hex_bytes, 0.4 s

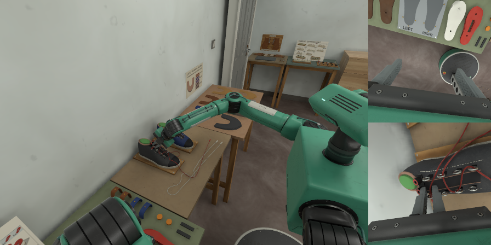R -177 689 833, -57 77 29, 65 64 -41, 12. L -103 450 118, 0 100 0, 40 0 91, 110. Base. Camera 817, -1 54 84, 100 2 0

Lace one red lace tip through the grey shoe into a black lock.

70A8107667FA7EF781E537FB8017FE800800800000800800800
